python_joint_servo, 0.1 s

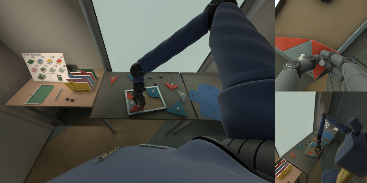R joints 102 22 -125 129 -59 -10 -30, 512 -60 74, 0 1 -100, -75 -66 0, 1, tips 0 -12 177, 15 7 177, -15 16 179. Torso joints 739. Base. Camera 131 -14 767, 60 -6 -80, -11 -99 0
arm.servo_j([1.780, 0.375, -2.180, 2.259, -1.030, -0.172, -0.518])
arm.gripper.move(0.001)
arm.move_thumb(0.000, -0.012, 0.177)
arm.move_index(0.015, 0.007, 0.177)
arm.move_middle(-0.015, 0.016, 0.179)
torso.move(0.739)
base.move(0.000, 0.000, 0.000)

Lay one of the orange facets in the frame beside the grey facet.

arm.servo_j([1.774, 0.368, -2.190, 2.253, -1.025, -0.181, -0.516])
arm.gripper.move(0.000)
arm.move_thumb(0.000, -0.008, 0.176)
arm.move_index(0.015, 0.006, 0.177)
arm.move_middle(-0.015, 0.011, 0.177)
